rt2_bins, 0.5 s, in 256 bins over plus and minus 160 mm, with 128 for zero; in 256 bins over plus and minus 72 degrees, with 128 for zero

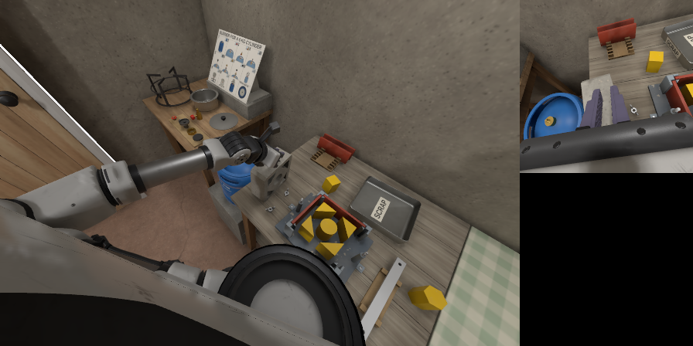R 666 99 1005, 70 -36 -62, -46 -89 0, 14. Base. Camera 241 24 1434, 59 20 -79, 32 -95 0

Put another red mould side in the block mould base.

0 182 72 135 128 128 169 196 128 128 128
